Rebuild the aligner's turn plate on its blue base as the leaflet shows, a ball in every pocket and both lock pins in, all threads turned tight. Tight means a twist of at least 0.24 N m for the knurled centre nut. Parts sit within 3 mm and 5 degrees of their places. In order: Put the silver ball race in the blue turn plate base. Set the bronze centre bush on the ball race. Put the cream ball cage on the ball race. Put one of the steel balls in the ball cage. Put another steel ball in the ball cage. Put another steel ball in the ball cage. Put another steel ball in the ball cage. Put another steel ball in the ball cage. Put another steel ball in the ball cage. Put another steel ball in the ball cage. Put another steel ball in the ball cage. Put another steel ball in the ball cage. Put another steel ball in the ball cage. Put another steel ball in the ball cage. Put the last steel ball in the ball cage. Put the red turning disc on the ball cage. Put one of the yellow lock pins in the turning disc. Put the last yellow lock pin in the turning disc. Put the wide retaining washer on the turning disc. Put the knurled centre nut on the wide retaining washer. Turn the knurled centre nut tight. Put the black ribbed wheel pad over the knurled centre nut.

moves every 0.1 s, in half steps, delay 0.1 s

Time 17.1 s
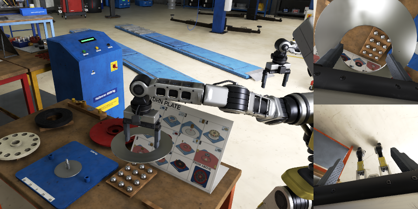C527 R659636579500600500599500515110e730593568 L487636455500600500408500540100e558588443

B500500439
B500500449
L502496497 B500500462
L500496496 B500500478
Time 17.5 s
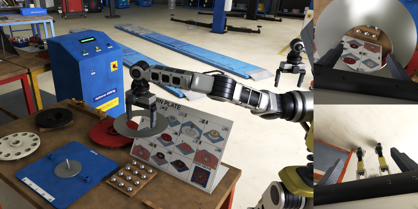C527 R674636579500600500600500501110e741593560 L485636482500600500415500553100e554588458

R498500499 L500494496
L500494496 B503500503
B508500507
B513500510
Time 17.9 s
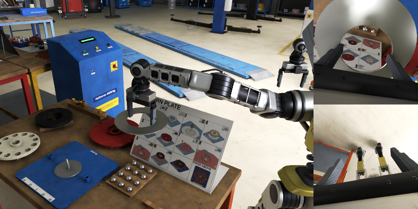C527 R675636580500600500600500499110e744593558 L485636485500600500416500555100e554588463

B517500513
L502494501 B521500517
B525501521
L503494499 B529501525
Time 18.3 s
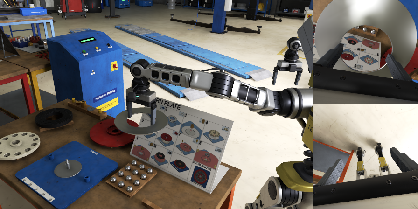C527 R670636589500600500600500504110e739593571 L485636485500600500414500550100e555588466

B534501528
B538501531
B541501534
L500494500 B545501538
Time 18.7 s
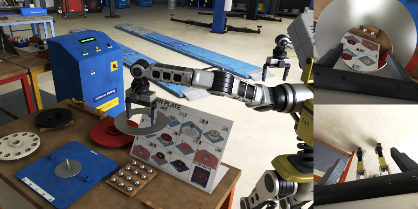C527 R661636603500600500599500512110e732593587 L485636484500600500410500543100e556588470

R500500500 B549502541
B552502544
B555503546
B558503548
